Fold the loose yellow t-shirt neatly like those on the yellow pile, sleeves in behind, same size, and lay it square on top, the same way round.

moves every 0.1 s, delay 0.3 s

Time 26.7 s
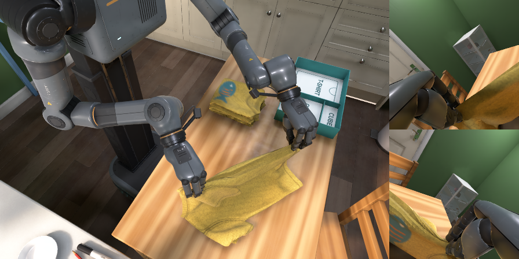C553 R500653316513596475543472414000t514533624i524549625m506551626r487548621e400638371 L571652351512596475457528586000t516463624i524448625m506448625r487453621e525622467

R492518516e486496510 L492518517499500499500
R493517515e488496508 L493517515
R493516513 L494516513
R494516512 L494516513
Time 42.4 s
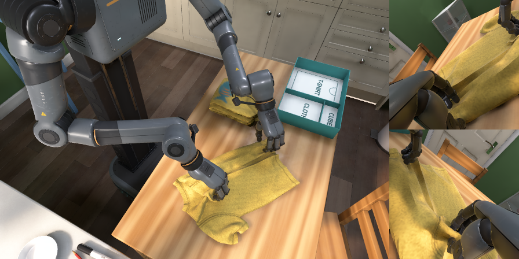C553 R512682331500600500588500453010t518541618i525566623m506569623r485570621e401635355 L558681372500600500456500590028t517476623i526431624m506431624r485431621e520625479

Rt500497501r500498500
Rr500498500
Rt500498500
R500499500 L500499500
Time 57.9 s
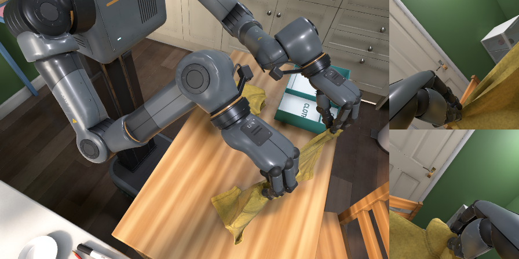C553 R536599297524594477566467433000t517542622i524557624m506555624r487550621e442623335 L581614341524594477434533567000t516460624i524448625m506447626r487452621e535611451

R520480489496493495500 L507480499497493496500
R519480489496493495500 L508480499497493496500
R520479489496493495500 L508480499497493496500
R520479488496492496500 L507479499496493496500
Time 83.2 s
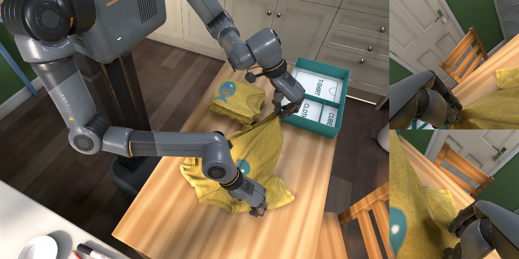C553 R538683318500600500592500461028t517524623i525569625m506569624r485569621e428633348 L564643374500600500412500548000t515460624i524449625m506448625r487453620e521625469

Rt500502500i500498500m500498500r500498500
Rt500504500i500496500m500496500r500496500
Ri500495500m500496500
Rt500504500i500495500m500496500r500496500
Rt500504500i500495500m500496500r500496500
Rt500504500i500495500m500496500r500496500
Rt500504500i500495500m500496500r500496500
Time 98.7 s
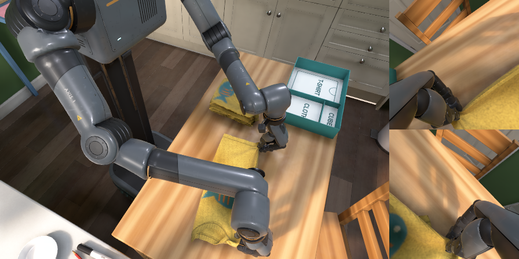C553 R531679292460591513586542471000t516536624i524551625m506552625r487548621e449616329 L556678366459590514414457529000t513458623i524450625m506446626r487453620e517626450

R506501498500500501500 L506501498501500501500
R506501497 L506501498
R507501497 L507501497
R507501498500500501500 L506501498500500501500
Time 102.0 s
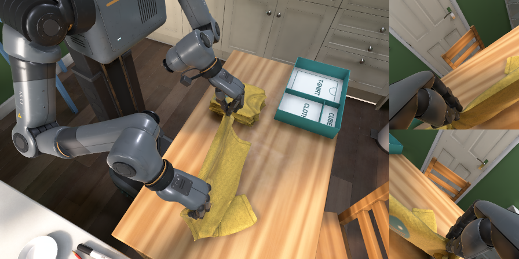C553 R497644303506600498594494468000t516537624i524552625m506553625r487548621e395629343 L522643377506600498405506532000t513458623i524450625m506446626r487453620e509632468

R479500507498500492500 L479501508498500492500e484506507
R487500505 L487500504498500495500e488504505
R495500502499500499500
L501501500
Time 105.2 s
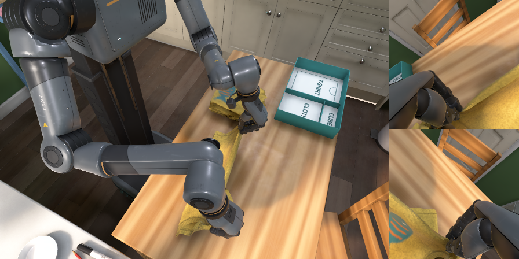C553 R513662298466593512588536470000t516537624i524551625m506552625r487548621e424623328 L538661372466593511412464530000t513457623i524450625m506446626r487453620e507633457

R513513495501500503500 L513513496501500503500
R513513495501500502500 L513513495501500503500
R514513495500500502500 L513513495
R514512495 L514512496500500501500
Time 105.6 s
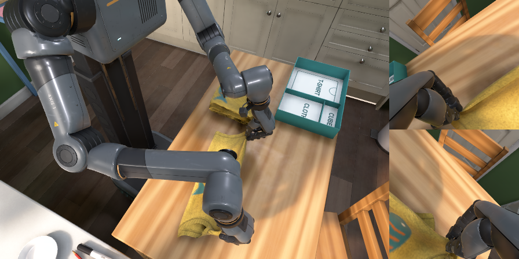C553 R519668296462592513587540471000t516537624i524551625m506552625r487548621e433621327 L544667370462592513413460530000t513457623i524450625m506446626r487453620e512630456

R514511496500500501500 L513512496500500501500
R513511495500500501500 L513512496501500501500
R513511495500500501500 L513511495501500501500
R512511495 L512511495500500501500
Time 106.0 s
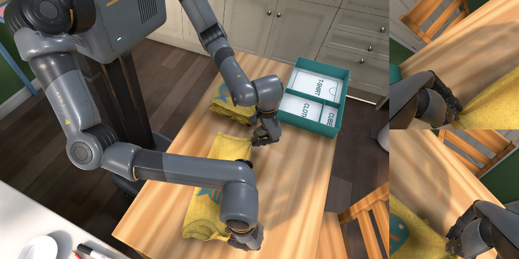C553 R525674294459590514585543471000t516537624i524551625m506552625r487548621e441618328 L550673368459590514415457529000t513457623i524450625m506446626r487453620e515628453

R508506497 L507507497
R503502500500500500500 L502502500
hold
R499499500
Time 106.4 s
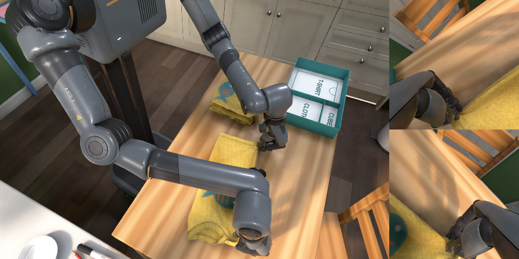C553 R530679292457589515584545471000t516537624i524551625m506552625r487548621e450614329 L556678366457589515416455529000t513457623i524450625m506446626r487453620e517626449

hold
hold
R501501500
hold
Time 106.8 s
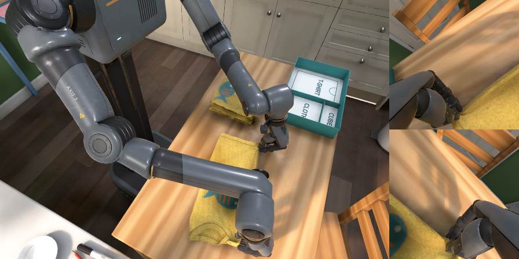C553 R531679292457589515584545471000t516537624i524551625m506552625r487548621e452613329 L556678366457589514415455529000t513457623i524450625m506446626r487453620e517626448

R500500500
hold
hold
R503501499500500501500 L502501499501500501500
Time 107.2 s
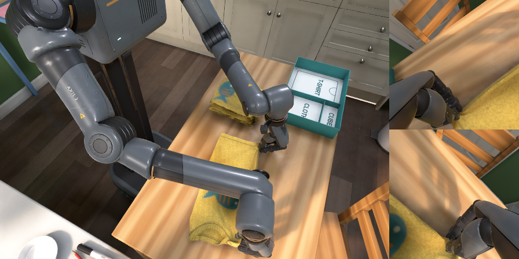C553 R531679292457589515584545471000t516537624i524551625m506552625r487548621e452613329 L556678366457589514415455529000t513457623i524450625m506446626r487453620e517626448

R505502498501500502500 L504502499501500502500
L504502499
hold
R500500500
hold
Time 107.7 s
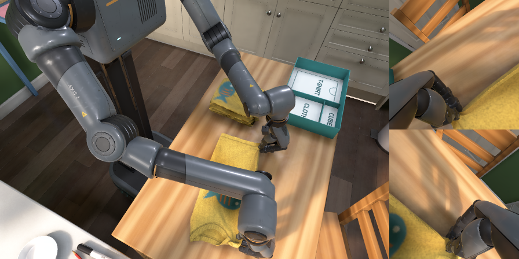C553 R532680291456588515584547471000t516537624i524551625m506552625r487548621e455612329 L557679365456589515416454528000t513457623i524450625m506446626r487453620e518625447

hold
L500500500
Rt504532486m500491495 Lm500512494
Rt503523491i499489495m500496497r500504501 Lt506482492i499510496m500506496r500495501
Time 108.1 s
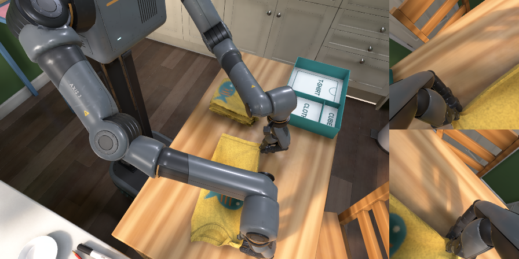C553 R533680291456588515584547472000t516537624i524551625m506552625r487548621e455611330 L558679365456588515416453528000t513457623i524450625m506446626r487453620e518625447

Rt501505497i500503499m500506499r499513501 Lt504501498i501493500m500496498r499486501
Rt501492499i501513500m500511500r499516500 Lt504514500i501486500m500491498r499484501
Rt501489500i501514500m500512500r499511500 Lt504516501i502484501m500489499r499489500
Rt501487500i501513499m500510500r499508500 Lt503515501i501487499m500491500r499492500
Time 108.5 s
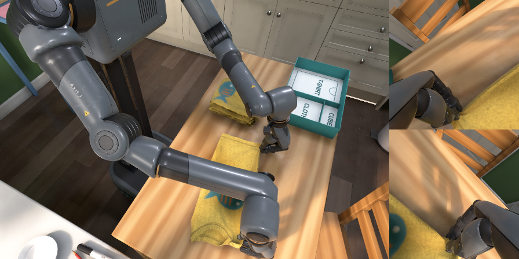C553 R533680291456588515584547472000t516537624i524551625m506553625r487548621e455611330 L558679365456588515416453528000t513457623i524450625m506445626r487452621e518625447

Rt500495500i501505500m500504500 Lt500506501i501495500m500496501
Ri500501500 Lm500499500
hold
Lt500499500
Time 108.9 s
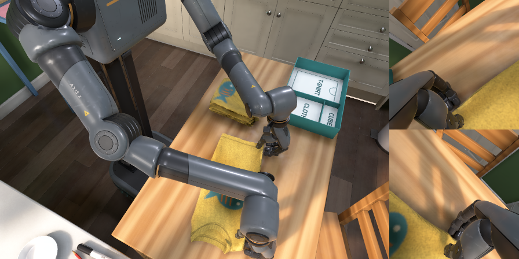C553 R533680291456588515584547472021t517528624i525565625m506565625r486564621e455611330 L558679365456588515416453528021t517472623i525435625m506434625r486436621e518625447

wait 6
R502494499499500499500 L502494499
R504489499499500498500 L504489499499500499500
R505487498499500498500 L505487498499500498500
R504487499499500498500 L506487499499500497500
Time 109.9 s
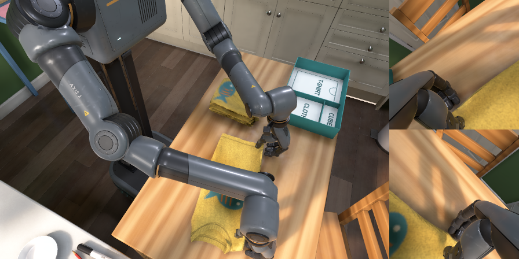C553 R533680291456588515584547472023t517527623i525566625m506566625r486566621e455611330 L558679365456588515416453528023t517473624i525434625m506434625r486433621e518625447

R505486499499499498500 L506486498499500497500
R503487499500500498500 L504487498499500498500
R493484502499502495500 L499485498498504496500
R480482506497504493500 L495482498497508494500
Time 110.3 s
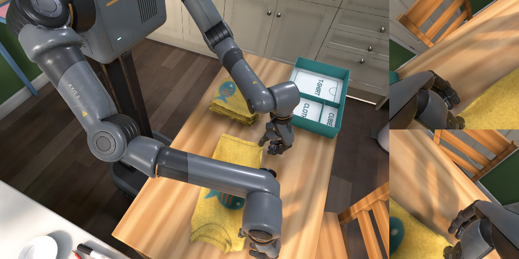C553 R535675290458590514585544471023t517527623i525566625m506566625r486566621e454611329 L560674365458590514415456529023t517473624i525434625m506434625r486433621e519624447

R472480508496504492500 L492480498496509493500
R471479508496504491500 L492480498496509493500
R473480507497505492500 L493481498496509493500
R475482507497505492500 L494482497496509493500
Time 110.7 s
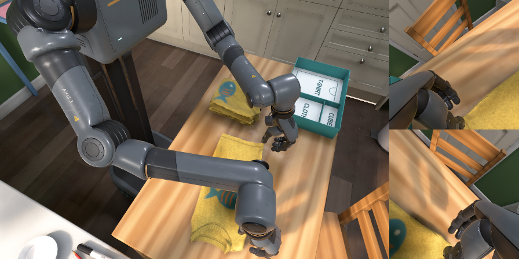C553 R532668291465593512587537468023t517527623i525566625m506566625r486566621e445616327 L560667364465593513414462535023t517473624i525434625m506434625r486433621e520624449

R475482508497505492500 L495482497497509494500
R473481508497505492500 L494481498497509494500e505498509
R473480507497504492500 L492481498496509493500
R476482507497504493500 L493483498496508494500
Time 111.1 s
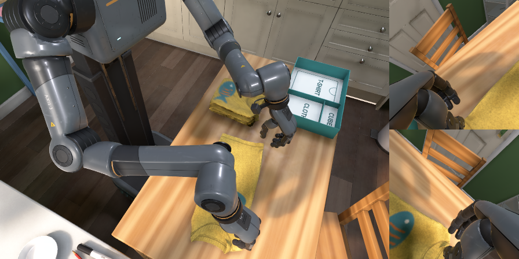C553 R521659294479597508589523460023t517527623i525566625m506566625r486566621e427623329 L557659362477597512417474549023t517473624i525434625m506434625r486433621e520625453

R485489505498503496500 L496490499498505496500
hold
L501500499
hold
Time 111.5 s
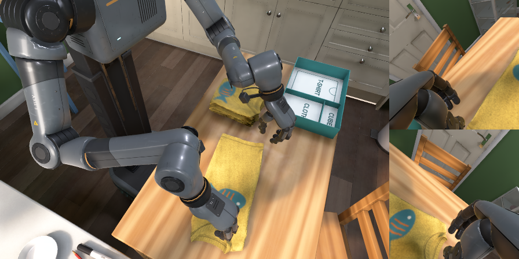C553 R510651297491600504588509453023t517527623i525566625m506566625r486566621e412627333 L555651361488599509422485561023t517473624i525434625m506434625r486433621e521625457

hold
hold
hold
R500499501
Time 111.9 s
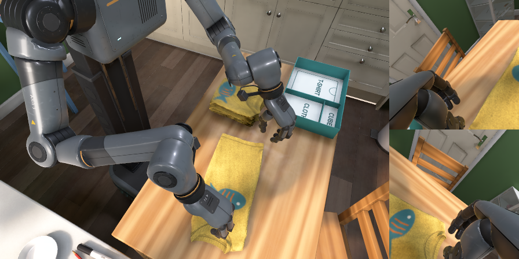C553 R509650297492600504587508452023t517527623i525566625m506566625r486566621e410627334 L555650361489599509423486562023t517473624i525434625m506434625r486433621e521625457

L500500500
hold
R499500500
hold
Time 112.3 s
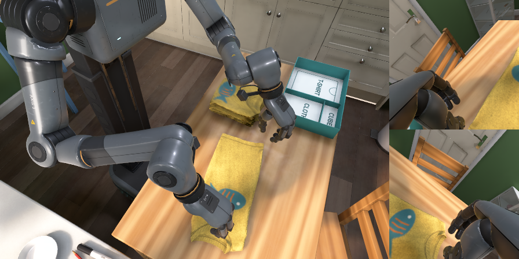C553 R509650297492600504587509452023t517527623i525566625m506566625r486566621e410627334 L554650361489599509423486562023t517473624i525434625m506434625r486433621e521625457

R498502504500503499500t500495500i500505500m500505500r499505500 L498502497499504500500t500505500i500495500m500495500r500495500
R496507512500509499500 L496506492498510500500
R494510519500513499500 L495509488498515501500
R493509520499514498500m500502500 L494509487498517501500
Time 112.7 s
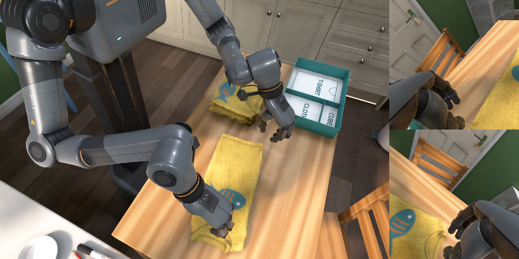C553 R509650297493600504587508452023t517527623i525566625m506566625r486566621e410627334 L554650361489599509423486563023t517473624i525434625m506433625r486433621e521625457

R494509519499514499500 L494509487497517500500
R495510519499514499500 L494509486497517500500
R495510519500514499500 L494509486498517500500
R496510518500514499500 L494509486498517500500
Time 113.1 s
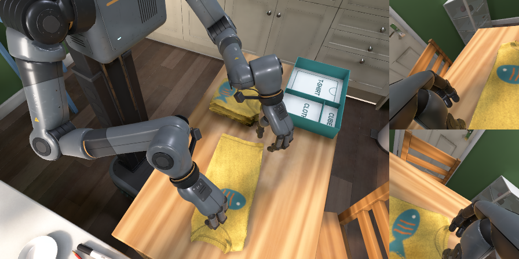C553 R506654305495600504577506436033t517522623i526571625m506571625r485571621e407631341 L552654356490599508440487579032t517477624i526429625m506429625r485429621e522624457

R497510518499514498500 L494510487497516501500
R498510518499514498500 L494509487497516501500
R499510518499514499500e502505516 L494509487497517500500
R500510517500514499500e504505515 L494509486497517500500
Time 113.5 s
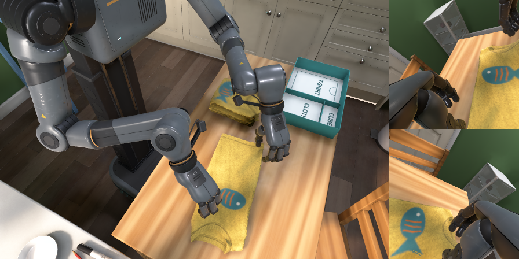C553 R504659313498600504561504421033t517522623i526571625m506572625r485571621e406634350 L549659349492599508462490592032t517478624i526429625m506429625r485429621e524622455

R501510516500514499500e506505516 L494510486497516500500
R502510516499514499500 L494510486498516500500
R503510516499514499500e508503512 L494509487498516501500
R504511516500514499500e508501504 L494509487497517501500
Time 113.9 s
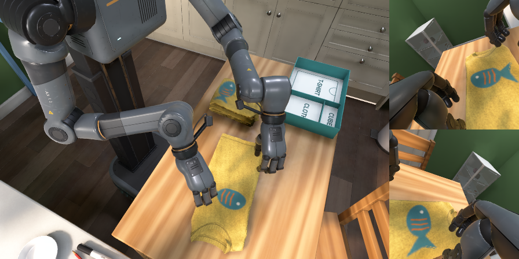C553 R504663321502600503543502410033t517522623i526571625m506572625r485571621e406637358 L547663343493600506487493599032t517478624i526429625m506429625r485429621e526620452

R506510516500514499500e509500498 L493510486497517500500
R506510515499514499500e511500496 L493510486498517500500
R506511515499514499500e512500496 L494509486498516500500
R508510515500514498500e514500497 L494510487498516500500
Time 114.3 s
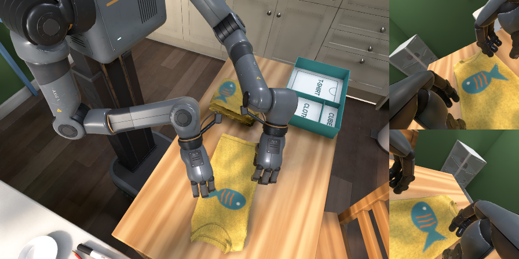C553 R505668328504600501522500403033t517522623i526571625m506572625r485571621e410638363 L544667338493600504513497599032t517478624i526429625m506429625r485429621e528616445

R508510515500514498500e516501502 L494510487498517500500
R508510514500514499500e518501509 L494510487498517500500
R506507511500510499500 L495507490498513500500
R503503506 L497503495499506500500
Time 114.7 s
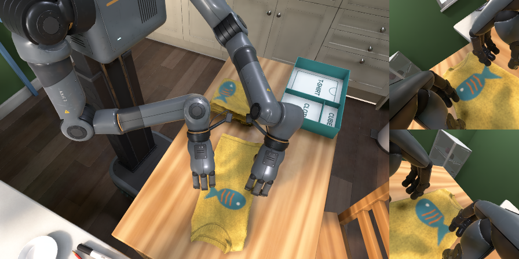C553 R508672334506600499500499400033t517522623i526571625m506572625r485571621e415638362 L542672331494600503537499593032t517478624i526429625m506429625r485429621e528612436

R500501502500501500500
R500500500
hold
hold
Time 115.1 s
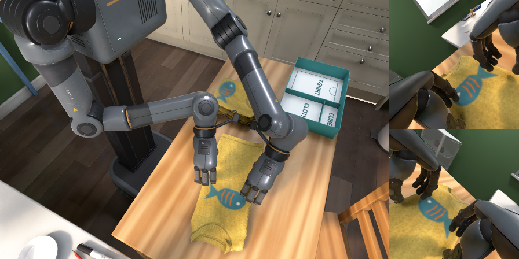C553 R511675338507600498489499401033t517522623i526571625m506572625r485571621e420638365 L540674328493600502551502586032t517478624i526429625m506429625r485429621e525607426

hold
R500500499 L501501500
hold
hold
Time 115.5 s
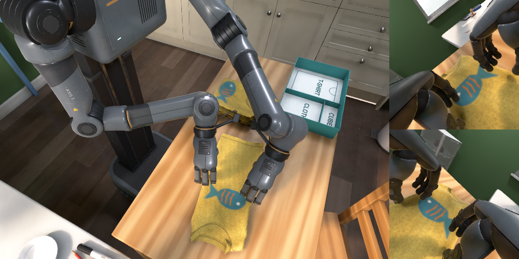C553 R511675338507600498488498401033t517522623i526571625m506572625r485571621e421638365 L540674328494600502551502586032t517478624i526429625m506429625r485429621e525607426

hold
R501505500 L500504501
R502509500 L499508501
R503510500 L499511501
R503509500 L499510501
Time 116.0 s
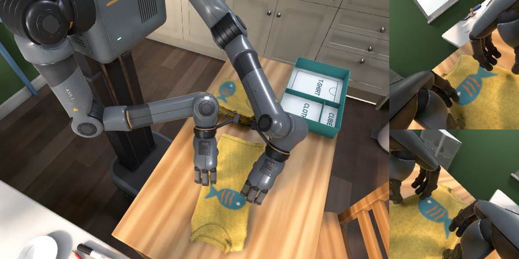C553 R511675338507600498488499401033t517522623i526571625m506572625r485571621e421638365 L541674328494600502551502586032t517478624i526429625m506429625r485429621e525607425

R501506500
hold
hold
hold
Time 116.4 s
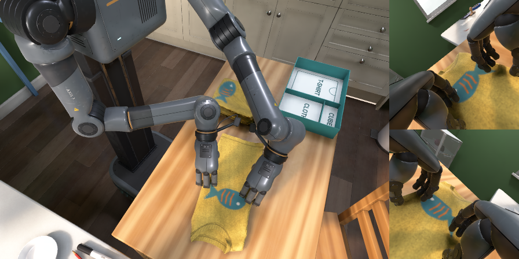C553 R512679338507600498488498401033t517522623i526571625m506572625r485571621e421638365 L540678328493600502551502586032t517478624i526429625m506429625r485429621e524607424

L500501500
hold
R500502500 L500502500
R500505500 L499505500
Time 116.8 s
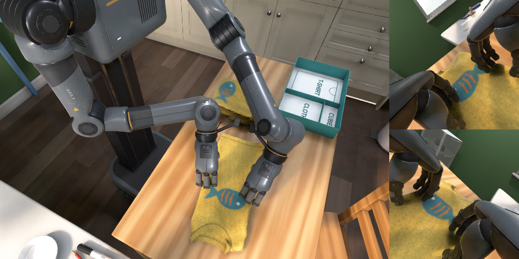C553 R512680338507600498488499401033t517522623i526571625m506572625r485571621e421638365 L540678328494600502551502586032t517478624i526429625m506429625r485429621e524607424

R500507501 L499506500
R501506501 L499506500
hold
R500501500
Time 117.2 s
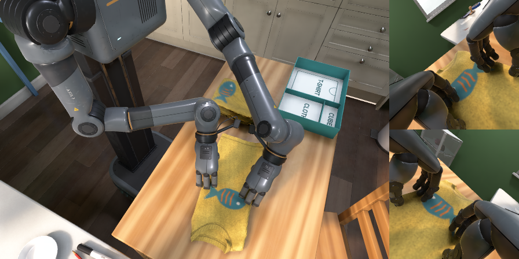C553 R512681338507600498488498401033t517522623i526571625m506572625r485571621e421638365 L540680328493600502551502586032t517478624i526429625m506429625r485429621e523607424

hold
hold
Rt500504500i499494500m500495500r501494499 Lt500493500i499506500m500504500r501506500
hold
Rt500504500i499494500m500495500r501494500 Li499506500m500505500r501506499
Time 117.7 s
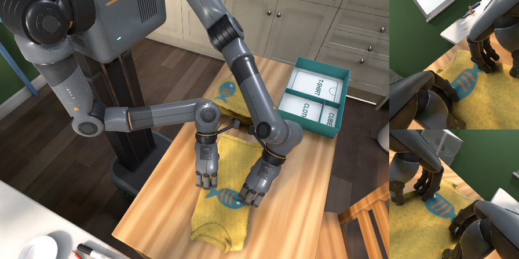C553 R512682338507600498488498401033t517522623i526571625m506572624r485571621e421638365 L540681328494600502551502586033t517478624i526429625m506429624r485429621e522607423

Rt500504500i499494500m500495500r500495500 Lt500494500i499506500m500505501r501506499
Ri499494500m500495500r500495500 Lt500495500i499506500r501506500
Rt500503500i499494499m500495500r500495500 Lt500495500i499507500m500505500
Rt500504500i499493499m500495500r500495500 L501503501t500494499i499507499m500506499r500505500
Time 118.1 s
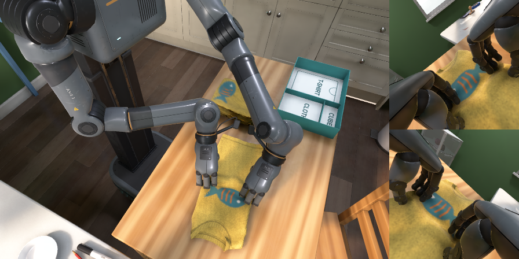C553 R512682338507600498488498401024t517526623i525565625m506567624r486565621e421638365 L540681328494600502551502586022t516473624i525435625m506433624r486435621e523607423

Rt500504500i499494500m500495500r500495500 Lt500494499i499507499m500506499r500506500
Rt500504500m500495500r500495500 Lt500494500i499507500m500505500
Rt500505500i500495500m500495500r500495500 Lm500504500r500505500
Rt500505500i499493499m500495500r500495500 Lt500494500i499507499m500505500r501506500
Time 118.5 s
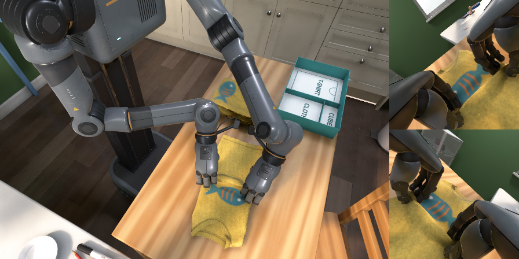C553 R512682338507600498488498401014t517529623i524558624m506561624r486559621e421638365 L540681328494600502551502586011t516468624i524442625m506439624r486442621e523607423

Rt500506500m500495500r500495500 Lt500492499i499508498m500505500
Rt500506500i499494499m500495500r500495500 Lt500496499m500505500r500505500
Rt500508500m500494500r500495500 Li500504499m500506500
Rt500503499m500494500 Lm500507499
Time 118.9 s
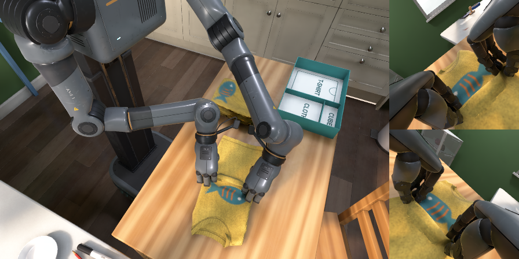C553 R512682338507600498488498401006t517532624i524553625m506556625r487553621e421638365 L540681328494600502551502586003t516465625i524446626m506444625r487448621e523607423

Rt500508498m500498499 Lt501493499i500504499m500502499
Rt501513497i499493498m500497498 Lt501488497i499507498m500502498
Rt501517496i499491497m500496498 Lt502484496i499509497m500503498
Rt502523492i499487495m500494497 Lt502478492i499513495m500506497
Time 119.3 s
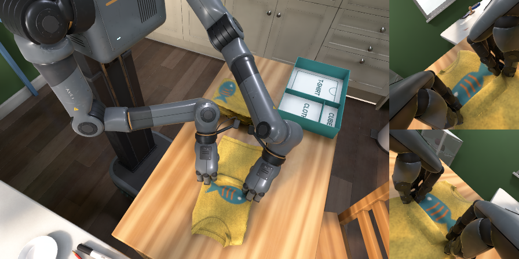C553 R512682338507600498488498401002t517533625i524551625m506551626r487547621e421638365 L540680328494600501551502586002t516466625i524448625m506448626r487452621e523607423

Rt503531487i499482492m500491495 Lt504469487i499518492m500508495
Rt504534485i498481491m500489494 Lt504467485i498520491m500509495
Rt504534485
hold
hold
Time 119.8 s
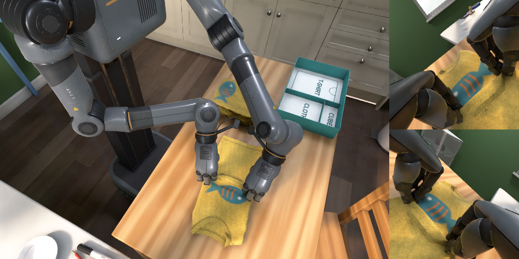C553 R512682338507600498488498401000t517535625i524551625m506552625r487547621e421638365 L540681328494600502551502586000t516464625i524448625m506447625r487452621e523607423

R500497499 L501497500
R500491499 L501492500
R500487500 L501488500
R500485501 L500486501t505469486
R500484500 L501484501
R500483500499500501500 L500483500499500501500
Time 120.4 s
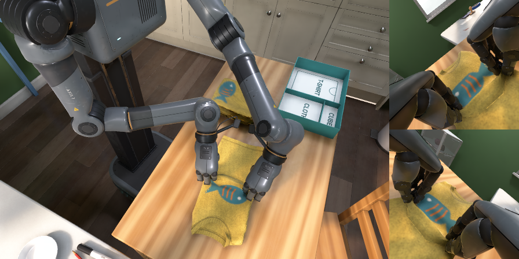C553 R512680338507600498488499401000t517535625i524551625m506552626r487547621e421639365 L540679328494600502551502586000t515462624i524448625m506447625r487452621e523607424

R500483500e503499496 L501482499
R500483500499500500500e503500495 L501483500499500500500
R499483500498500500500 L500482500499500500500
R499483501 L500483501499500501500
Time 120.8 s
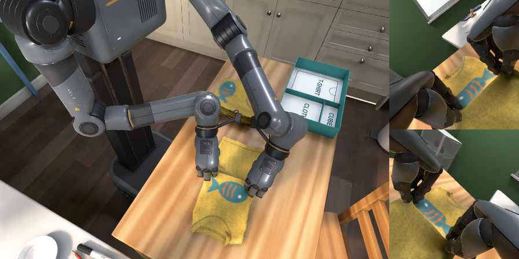C553 R512673338506600497488498401000t517535625i524551625m506552626r487547621e422638366 L540672328493600501551502586000t515462624i524448625m506447625r487452621e526608427

R500483501499500501500 L500482500498500501500
R500483500499500501500 L501483500
R500483500499500501500 L501483500
R499483500 L500483500499501500500
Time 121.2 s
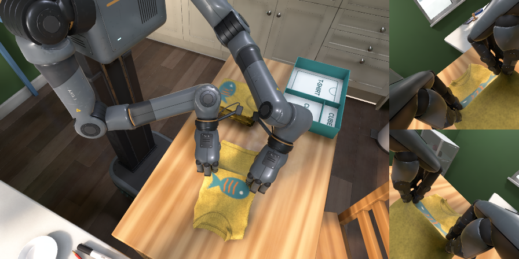C553 R512666338506600495488496401000t517535625i524551625m506552626r487547621e423638364 L540665328493600500551504586000t515462624i524448625m506447625r487452621e528608430

R499483500499500500500 L500483500
R499484500 L500484500499500501500
R500490500499500501500 L500490500
hold
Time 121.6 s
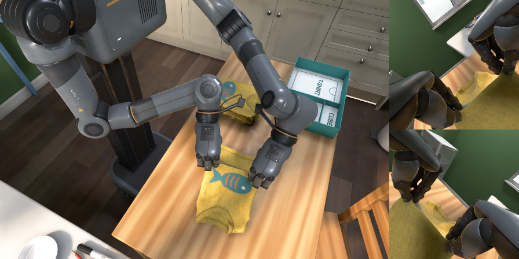C553 R512658338505600494489495401000t517535625i524551625m506552626r487547621e426638364 L540657328492600498551505586000t515462624i524448625m506447625r487452621e530607432

hold
L500500500
hold
hold
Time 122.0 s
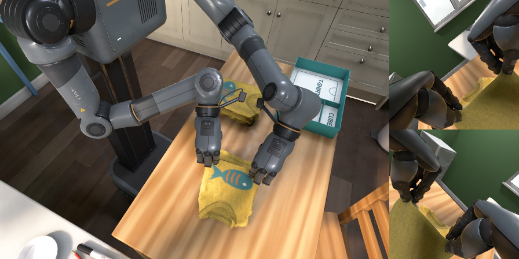C553 R512654338505600493488493401000t517535625i524551625m506552626r487547621e428638364 L540653329492600497551507586000t515462624i524448625m506447625r487452621e531606433

hold
R500496500e499495498 L501496500e502494501
R500490500e499489498 L500489500e502487501
R500482500e499482499 L500482500e501482501
R499477501e500479500 L500477500e501479500
